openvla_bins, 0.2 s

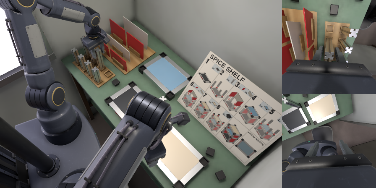R 14 156 610, 0 54 84, 40 77 -49, 70. L -218 -208 1122, 0 54 84, -72 58 -37, 42. Base. Camera 1746, 0 -53 -85

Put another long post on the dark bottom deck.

128 128 128 128 128 128 162 128 127 128 128 128 127 4 128 128 128
